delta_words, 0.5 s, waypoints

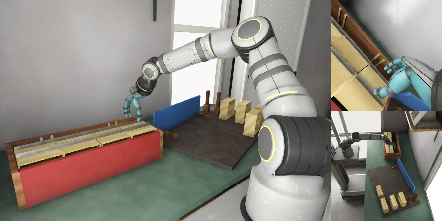R -116 273 784, 1 100 -1, -68 2 73, 54, tips 13 6 105, 20 73 105, 6 73 105. Base. Camera 428, 1 30 95, 100 -2 0

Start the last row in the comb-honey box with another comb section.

R right 198 away 118 tipaway 1 ccw 8 tipleft 1 open 1t500500500i500500500m500500500 B500500500
